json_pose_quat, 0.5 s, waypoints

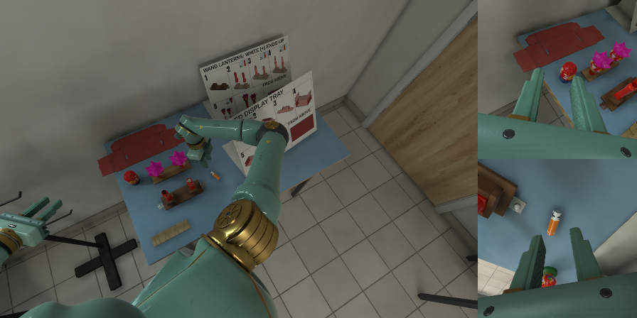R 349 -414 97, -27 1 -96, 41 -91 -12, 29. L 529 19 300, 38 -75 -54, -89 -45 0, 30. Base. Camera 23 -175 997, 24 -33 -91, -78 -63 3
{"right": {"position": [0.349, -0.414, 0.097], "rotation": [0.032, -0.967, -0.214, 0.131], "gripper": 0.029}, "left": {"position": [0.529, 0.019, 0.300], "rotation": [0.254, 0.747, -0.459, 0.409], "gripper": 0.030}, "base": [0.000, 0.000, 0.000]}

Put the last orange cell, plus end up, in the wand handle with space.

{"right": {"position": [0.349, -0.413, 0.079], "rotation": [-0.001, -0.984, 0.030, 0.176]}}
